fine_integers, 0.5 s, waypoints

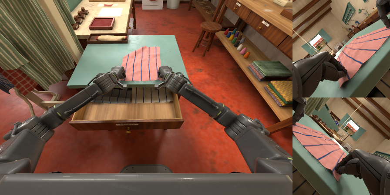R 612 -82 813, 45 8 -89, 87 17 45, 0, tips 13 40 105, 21 41 105, 5 40 106, -9 36 47, -18 35 43. L 613 132 812, 45 -9 -89, -87 17 -46, 0, tips 12 -38 103, 20 -39 105, 4 -40 106, -8 -36 47, -19 -35 43. Base. Head 0 54. Camera 125 1 1285, 58 0 -81, 0 -100 0
61208,-8207,81303,17762,21574,5136,0,1290,3976,10464,2147,4080,10510,461,4002,10643,-888,3605,4719,-1836,3508,4282,61265,13210,81239,-17745,21572,-5172,0,1209,-3821,10338,1993,-3905,10451,424,-3975,10553,-846,-3600,4679,-1872,-3529,4255,0,0,0,4,9504

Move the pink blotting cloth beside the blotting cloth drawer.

61309,-8178,81120,17772,21597,5139,0,1350,5082,10063,1832,3413,10227,427,3262,10252,-906,3627,4712,-1795,3498,4296,61326,13209,81068,-17773,21578,-5155,0,1353,-4533,10038,1837,-3415,10236,483,-3515,10311,-857,-3626,4725,-1846,-3533,4254,-1369,1105,12,24,9499
